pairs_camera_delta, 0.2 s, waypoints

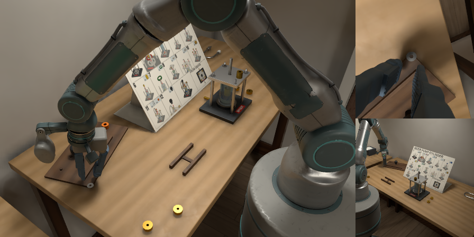R -256 151 857, -13 77 63, -96 6 -28, 21. Base. Camera 695, 0 -78 -62

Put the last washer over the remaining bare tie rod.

position x=-7 y=+4 z=+5 rotation rx=-3.0 ry=-10.9 rz=-7.1 | base forward=+0 left=+0 turn_left=+0.0
